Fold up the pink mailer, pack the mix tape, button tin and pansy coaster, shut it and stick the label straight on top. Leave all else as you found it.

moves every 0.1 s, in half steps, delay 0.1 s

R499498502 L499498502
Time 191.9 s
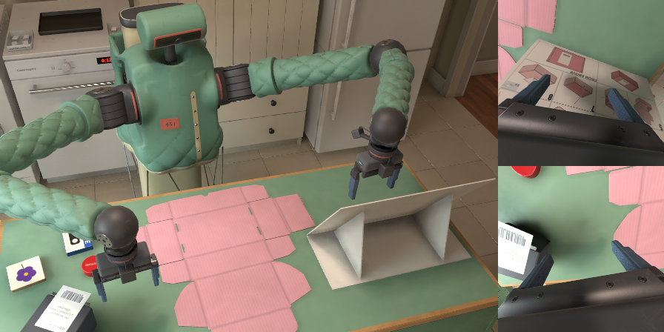C541 R439746423500600500593500538110e331710486 L590729492500600500593500538110e618693615

R499494502 L499494502
R499488502e513496493 L499488502e497494485
R499478502e513486493 L498478504e497484485
R498470504e513476493 L498470504e497476485
R498464504e513470493 L498462504e497470485
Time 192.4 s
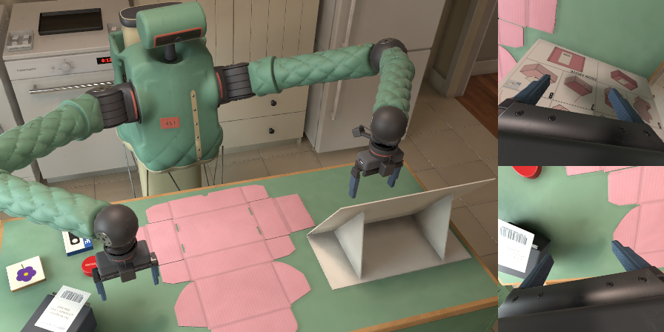C541 R439744422500600500593500538110e331708486 L590727492500600500593500538110e618690615

R499454502e513464493 L499454502e496462482
R499448502e515460492 L499448502e496460482
R499444502e515458492 L499444502e496458482
R499446502e515458492 L499446502e495456484
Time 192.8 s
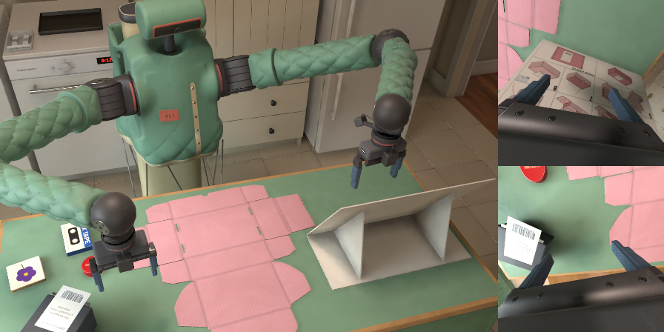C541 R439735423500600500593500538110e331700486 L590718492500600500593500538110e618682615

R499452502e513460493 L499452502e495458484
R499456502e513464493 L499456502e495462484
R499458502e514466491 L499458502e498464483
R499456502e514462491 L499456502e498462483
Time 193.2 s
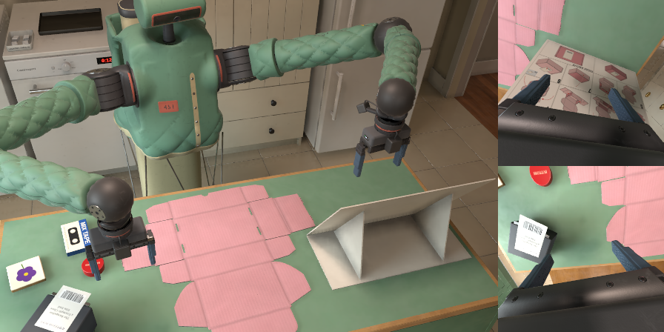C541 R439725423500600500593500538110e331690486 L590708492500600500593500538110e618673615

R499456502e513460493 L498454504e497460485
R499452502e514460494 L498450504e495458484
R498456504e514464491 L498456504e495462484
R498458504e514466491 L499460502e496466482
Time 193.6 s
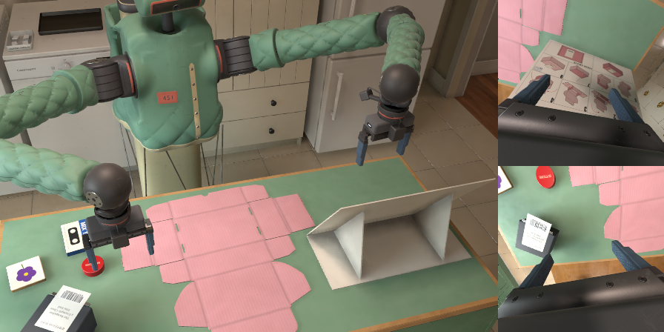C541 R439715422500600500593500538110e331681486 L590698492500600500593500538110e618663615

R499456502e514464491 L499458502e496464482
R499456502e515464492 L499458502e496462482
R499458502e515464492 L498456504e496464482
R499456502e515464492 L498454504e496462482
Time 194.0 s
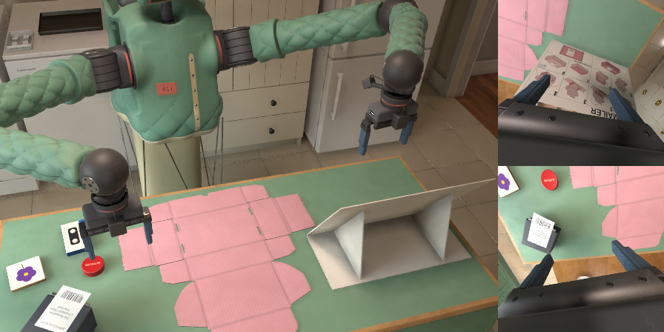C541 R439707423500600500593500538110e331673486 L590690492500600500593500538110e618655615

R498458504e514464491 L499458502e496462482
R498454504e515462492 L499454502e496460482
R499454502e515462492 L498454504e496462482
R499454502e515462492 L498454504e496462482
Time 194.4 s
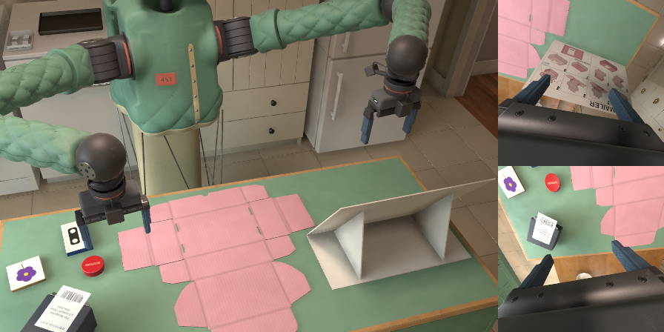C541 R439698423500600500593500538110e330664486 L590681492500600500593500538110e618646615

R499458502e515464492 L499458502e496462482
R499456502e515464492 L499456502e494462481
R498460504e515468492 L499460502e496466482
R498458504e515466492 L498458504e497466480
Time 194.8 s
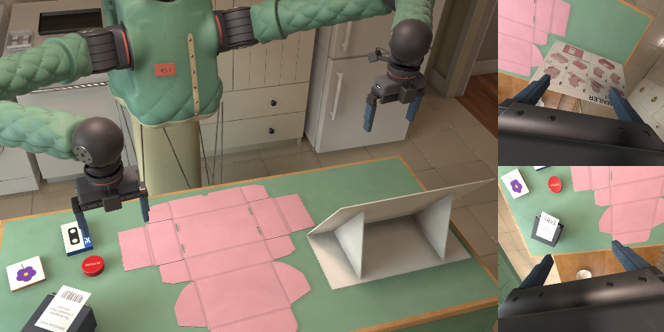C541 R439689422500600500593500538110e331655486 L590672492500600500593500538110e618637615

R499458502e515464492 L498458504e497464480
R499458502e516464491 L498458504e496462482
R498464504e514466491 L499464502e496462482
R498472504e514472491 L499470502e497470480
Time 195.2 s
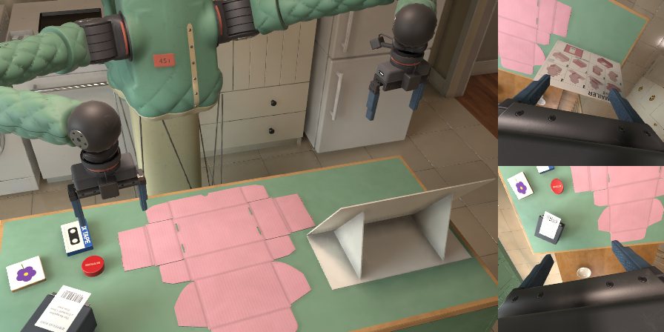C541 R439681422500600500593500538110e330646486 L590664492500600500593500538110e618629615

R499482502e516484491 L498480504e497484480
R499490502 Le495494479
hold
hold
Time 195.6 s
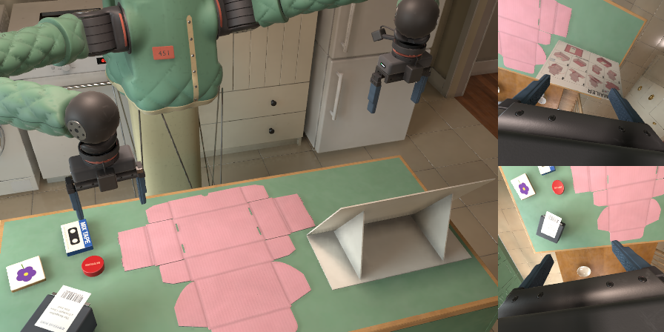C541 R439677423500600500593500538110e330642486 L590660492500600500593500538110e619624615

hold
hold
hold
B494501498
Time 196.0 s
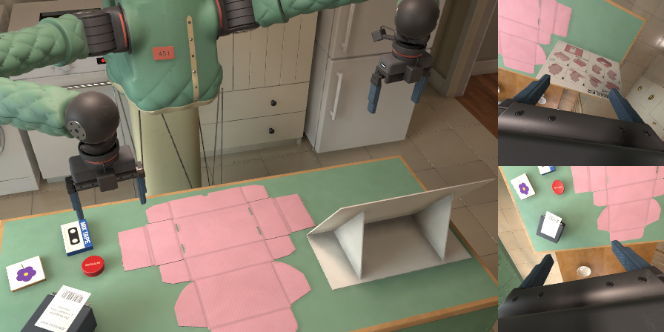C541 R439677423500600500593500538110e330642486 L590660492500600500593500538110e619624615

B484504493
L496494507 B472508487
B461511483
B451513479
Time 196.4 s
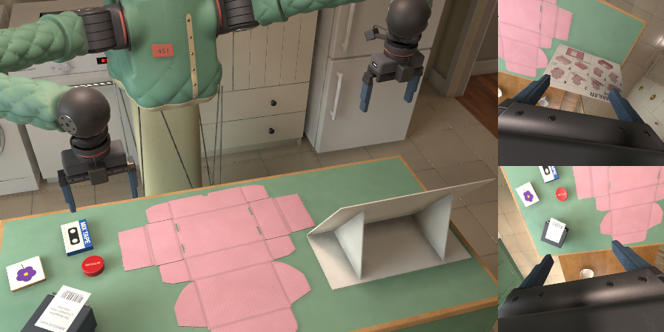C541 R432678430500600501594500535110e325641495 L585661496500600501594500535110e617624619

B444515476
B440516474
B438517473
B438517473
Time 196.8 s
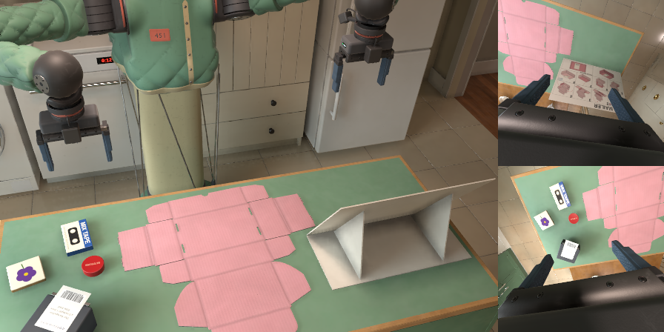C541 R413677458500600500596500528110e313641526 L570659512500600500596500528110e613624630

B444515476
B450513479
B458511482
B469508486
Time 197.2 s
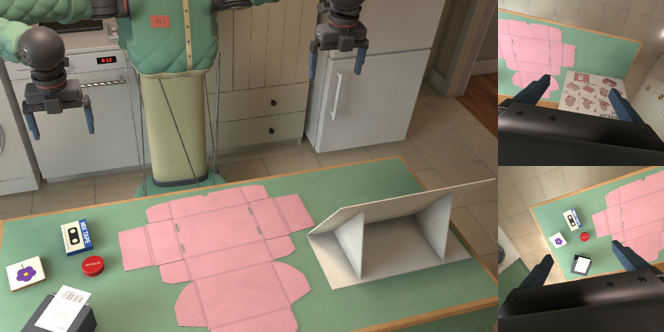C541 R399677483500600500598500522110e303642560 L559660526500600500598500522110e608624641

B482505492
hold
hold
hold
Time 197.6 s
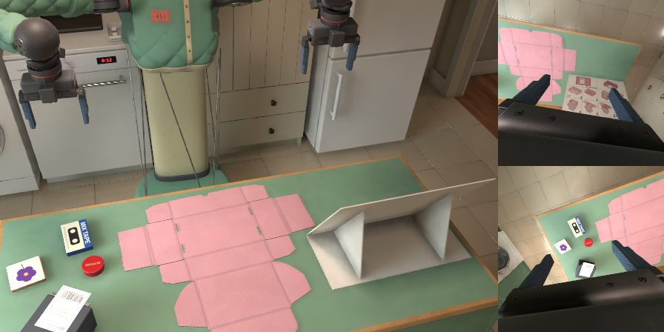C541 R395677490500600500598500520110e300642572 L556660530500600500598500520110e606624645

hold
hold
hold
hold
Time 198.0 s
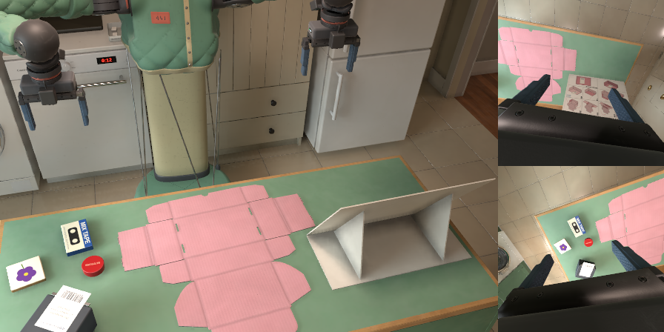C541 R394677490500600500598500520110e299642573 L555660530500600500598500520110e607624646

hold
hold
R500498500 L500498500 E498505
E489522
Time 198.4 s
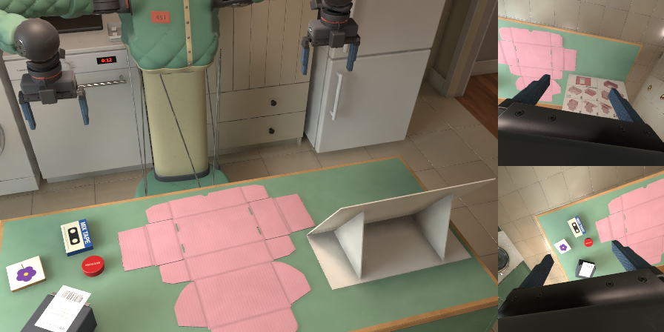C541 R395677490500600500598500520110e299642573 L556660530500600500598500520110e607624645

E478544
E473555
E478544
hold
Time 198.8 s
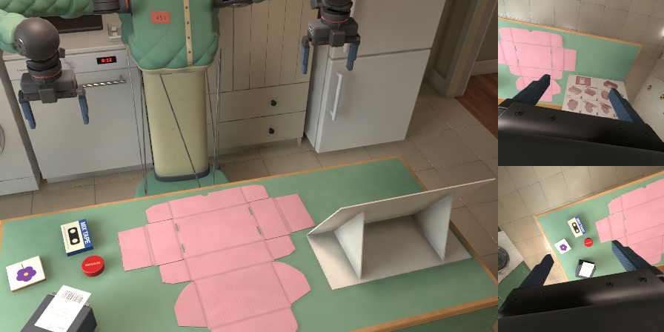C541 R394677490500600500598500520110e299641573 L556659531500600500598500520110e607624646

hold
hold
hold
hold
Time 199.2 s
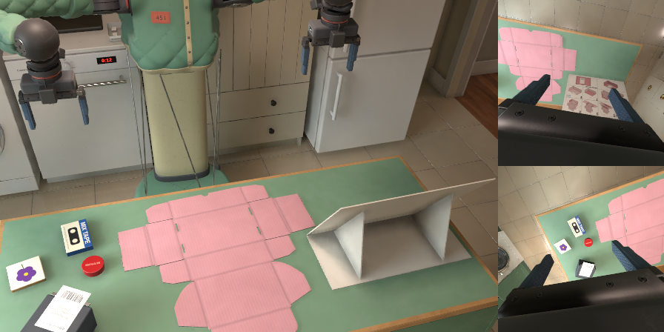C541 R395677490500600500598500520110e299642573 L556660530500600500598500520110e607624646

hold
R509508496505524472460 L490548478500498500460
R521520488512550445460 L483598448500496500460e479534437
R520526479522560437460 L478624433500494500460e473540426
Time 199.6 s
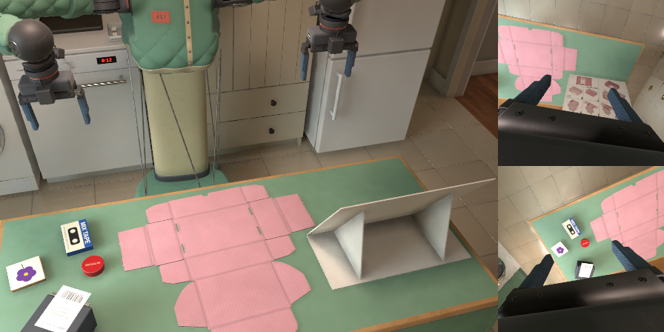C541 R396678490513599502599487508110e297644573 L554667527500600500598500520096e606625644

R522524480528562438460 L476622432498494500460e471542425
R523522484532562441460 L477620437498494500460e469548425
R525518488535560444460 L481616441498496500460e465548424
R526516491541560445460 L484614444498496500474e462552424
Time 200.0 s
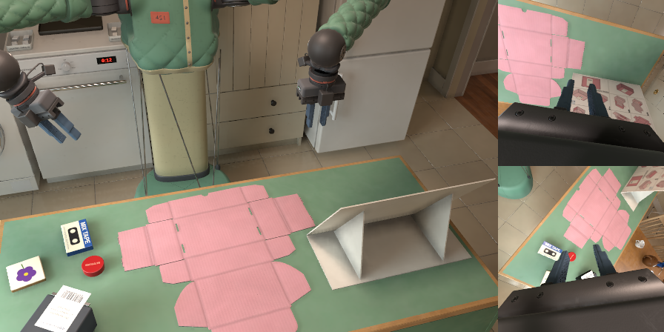C541 R401684485555583506577451460035e289656577 L550693512500600501597500525016e602633631

R527518489545560445474 L482614444498494500500e458558421
R525520486548560450500 L483616440498494500500e452558420
R525520484552558451500 L484624436498494500500e447564417
R525520484556556452500 L483624438e444572418
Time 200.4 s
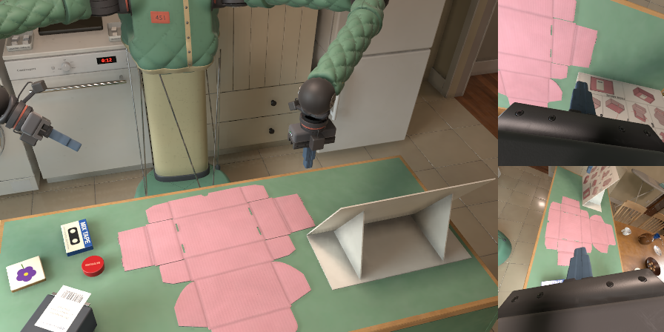C541 R406689482583556498531452418000e282668582 L546718499500600500596499528000e595643618

R527520485560554452500 L484622444498496502500e445576424
R527518487561554455500 L489626459498496502500e451580436
R527518487563550457500 L495620475e457576447
R527518489565550459500 L498578489
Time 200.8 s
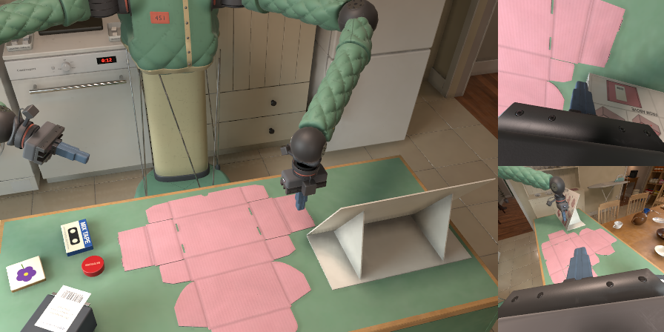C541 R411694478594530482484491402000e278676586 L543746488500600500595500531000e587656606

R527518489564548461500
R525516488564546461500
R525520486567546460500 L501496504
R525520484566544462500
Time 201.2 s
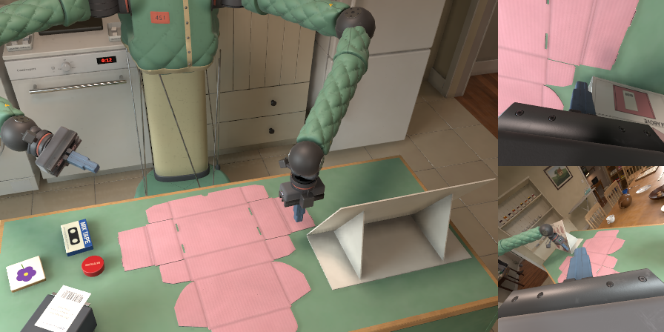C541 R417698475590517461458545421000e277678587 L542752487500600500595500531000e585661603

R528522483570546464500
R530520483569546466500
R529518487569546466500
R527520487569548468500e555432455
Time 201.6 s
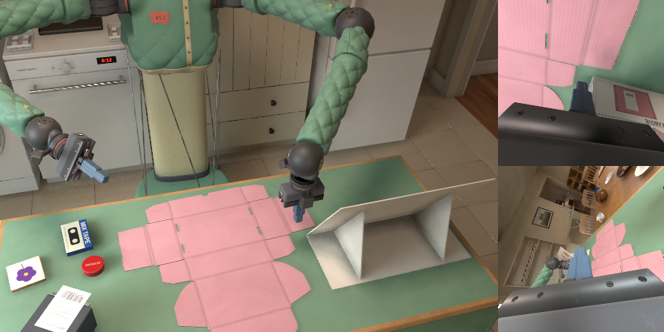C541 R422704471578519441457586471000e281669583 L542752487500600500595500531000e585661603

R527520487569550470500e566430451
R527522485568550472500e575430449
R528520483568552474500e583428449
R527522485565554478500e593426448
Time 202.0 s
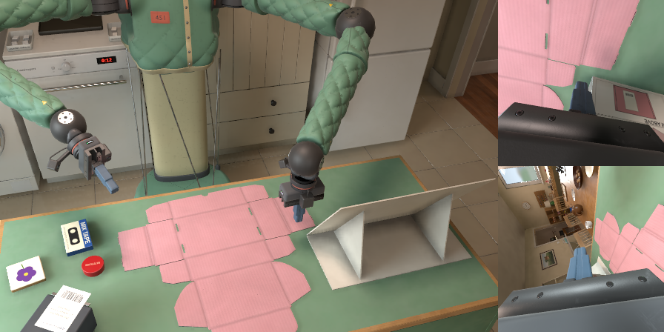C541 R428709467561537430480593531000e292654575 L542752487500600500595500531000e585661603

R529522485565556480500
R531520486565560482500
R529522485566562484500
R529522487563564488500
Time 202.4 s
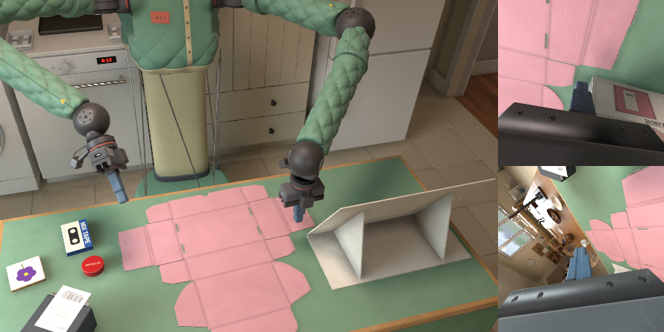C541 R433715463538563433516567572000e308640567 L542752487500600500595500531000e585661603

R527520487561566491500
R527520487560568493500e622506448
R527520487558568495500e626518448
R525520486556568496500e623532452
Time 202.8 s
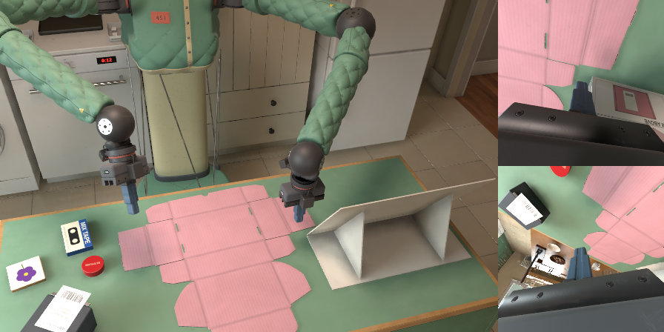C541 R439720459515588454558530576000e329634558 L543752487500600500595500531000e585661603

R523520488557572499500e631546451
R523518488557572501500e632562456
R520526490553566502500e629574461
R511562494530540502500e593578471
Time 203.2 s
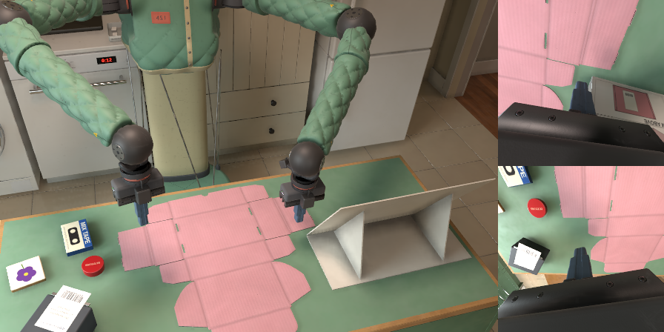C541 R444725456501600491590503543000e352640550 L543752487500600500595500531000e585661603

R502598500e557582476
R493616503500502500500e536586482
R493612503e537584485
R498570502
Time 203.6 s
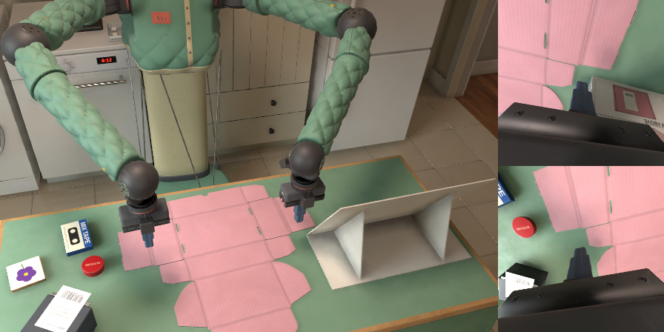C541 R445746455500600500595500531000e361652547 L543752487500600499595500531000e585661604

hold
R500498502
R497496504
hold
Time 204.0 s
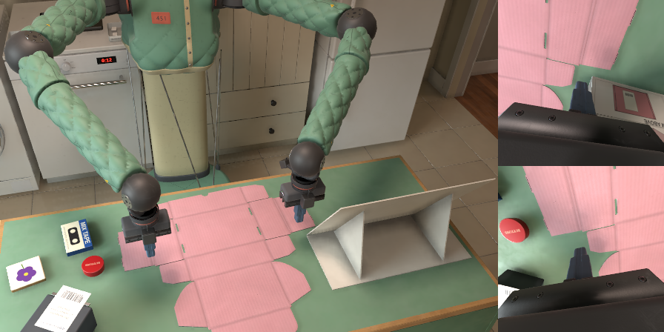C541 R446752455500600500595500531000e363657546 L543752487500600500595501531000e585661604

hold
R496496501 L496496501
R493494503 L495494503
hold
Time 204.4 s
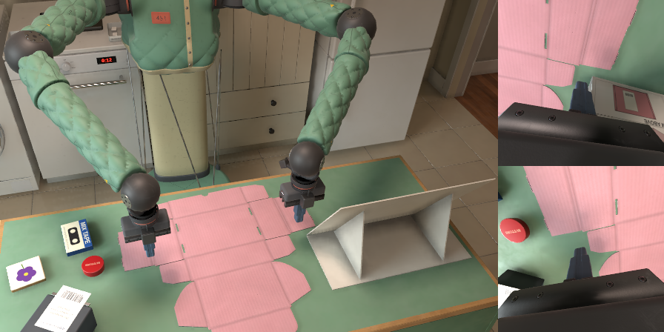C541 R445752455500600500595500531000e363657546 L543752487500600500595500531000e585661604

L497494504
hold
hold
R500534502 L498534502
R499570504 L500570502500500498500
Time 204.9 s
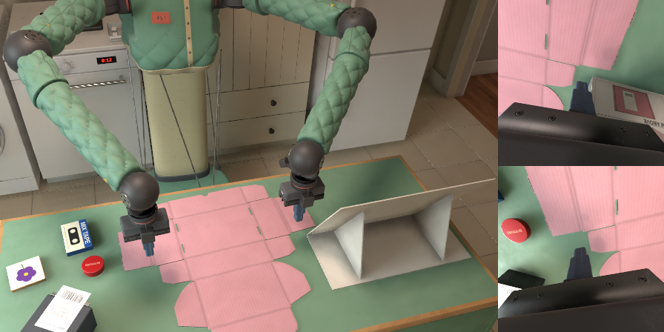C541 R445752455500600500595500531000e362657546 L542752487500600499595500531000e585660604

R499582504e540572491 L500582502e471556468
R498562500e538556493 L500562500e470540474
R498540502e534548494 L497538504e474538477
R497520506e529542495 L497518506e477534479
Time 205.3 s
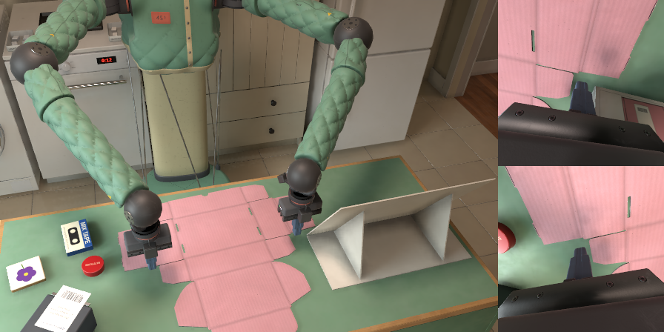C541 R445767455500600500595500531000e365665545 L543767487500600500595500531000e583667601

R497506506e527536497 L497506504
R497502506e529532495 L497504504
R502502509e529526497 L491502506
R507498516 L486498510
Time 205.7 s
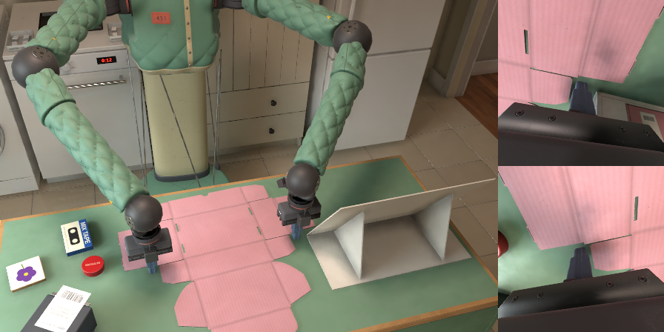C541 R445771456500600500595500531000e365668545 L542771488500600500595500531000e583670601

R505498527 L491498515
R502494533500504500500 L500494520500502500500
R501496539 L505496525500504500500
R501496539500504500500 L506496523500504500500
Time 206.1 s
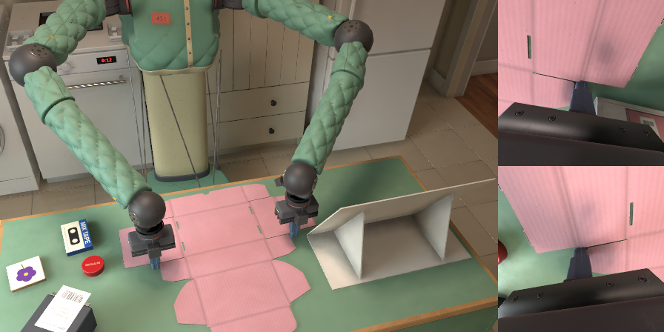C541 R447771460500600500595500530000e363665545 L541771490500600500595500530000e585669602

R501498537500504500500e506508499 L506496523500504500500
R502498535500504498500e509506498 L506496523500504500500
R502496535500504498500 L506496522500504500500
R501498539502504500500 L506498523500504500500
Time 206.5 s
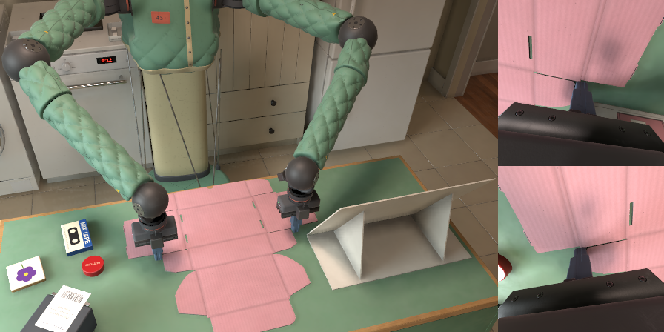C541 R447771468500600499596500528000e359662546 L543771495500600499596500528000e589668606

R501498537500504500500 L504496523500504500500
R501498537500504500500 L506496523502504500500
R501498537500504500500 L506496523502504500500
R503496537500504500500e511506498 L506496523500504498500e497506495
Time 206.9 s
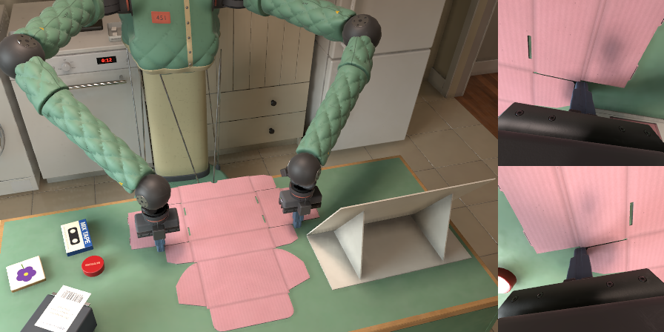C541 R448771475500600499597500525000e356660546 L544771499500600500597500525000e592668609

R503496537500504500500e511504498 L506496523500504498500e496504497
R503496537502504500500e509508498 L506494523500504500500e498508502
R501498539502504500500e509510498 L506496523500504500500
R500498535500504500500e507512497 L504498521500504500500
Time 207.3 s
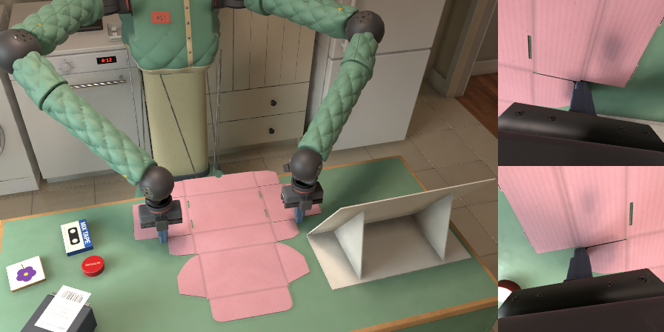C541 R449771483500600500598500522000e354657547 L546771504500600500598500522000e595667612

R500496520e509512498 L502496513
R499498508e513516496 L499496506
hold
hold
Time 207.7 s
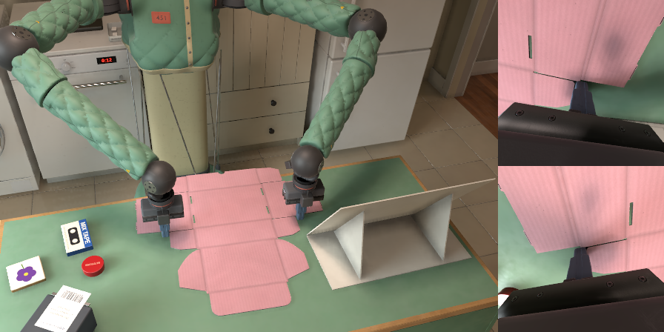C541 R450771487500600500598500520000e353655547 L547771507500600500598500520000e596666614

R498496502
hold
L499496504
R499496504 L501496504
